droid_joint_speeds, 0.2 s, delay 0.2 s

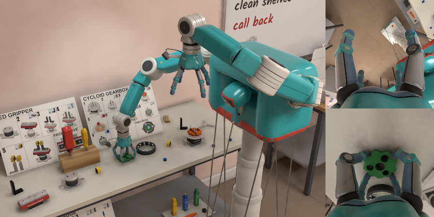R joints 53 55 -101 63 -82 40 -32, 432 -460 14, 0 0 -100, -65 -76 0, 69, tips 0 -40 123, 38 0 122, 0 42 123, -42 0 123. L joints 111 42 -63 85 -65 109 -16, 409 92 607, 0 0 -100, 0 -100 0, 126, tips 0 73 123, 73 0 123, 0 -73 123, -73 0 123. Torso joints 627. Base. Camera 1106 1106 1151, -45 -77 -45, -86 51 -1

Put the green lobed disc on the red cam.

[0.42, 0.44, -0.24, 0.73, -0.11, 0.09, 0.88, 0.56, 0.000, -0.025, 0.001, 0.034, 0.000, 0.007, -0.005, 0.032, 0.006, -0.036, 0.000, 0.006, -0.01, 0.00, 0.00, 0.00, -0.01, 0.00, 0.00, 0.00, 0.000, 0.000, 0.000, 0.000, 0.000, 0.000, 0.000, 0.000, 0.000, 0.000, 0.000, 0.000, 0.003, 0.000, 0.000, 0.00]
